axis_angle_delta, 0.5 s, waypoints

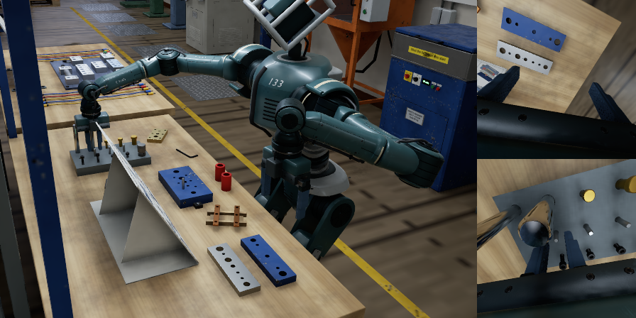R 555 -433 66, 0 1 -100, -100 1 0, 26. L 287 401 239, 0 0 -100, -18 98 0, 110. Base. Camera 821 1221 809, -41 -80 -43, -90 44 4

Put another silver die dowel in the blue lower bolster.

right position: 0.1 0.1 -1.3; rotation: -0.01 -0.14 0.99 0.5; gripper: 0.0
left position: 0.0 0.0 0.0
base: 0.0 0.0 0.0
